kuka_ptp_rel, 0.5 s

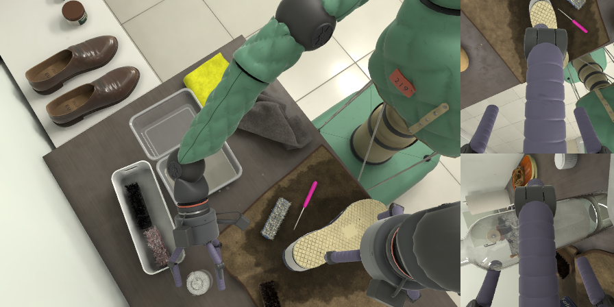R joints 5 82 18 30 67 48 -62, 777 55 843, 38 84 -39, 31 -51 -80, 102. L joints -9 24 8 91 -23 62 21, 547 158 1107, 0 0 -100, 0 -100 0, 102. Torso joints 271. Camera 722 55 1706, -16 -22 -96, -82 57 0

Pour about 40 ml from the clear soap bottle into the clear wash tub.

R: PTP_REL {A1 -0.44, A2 6.57, A3 -5.22, A4 -4.11, A5 -2.26, A6 0.70, A7 3.89}
R: GRIP(73.9)
